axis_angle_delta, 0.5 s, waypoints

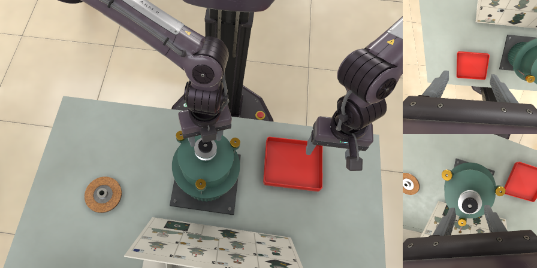R 455 5 318, 0 0 -100, -38 92 0, 55. L 458 296 349, 1 0 -100, 2 -100 0, 79. Base. Camera 842 75 1178, -42 -8 -90, -16 99 -2

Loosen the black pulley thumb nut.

right position: 0.1 -0.1 -3.8; rotation: 0.22 -0.96 -0.15 0.1; gripper: 2.2
left position: 0.1 0.0 0.0
base: 0.0 0.0 0.0
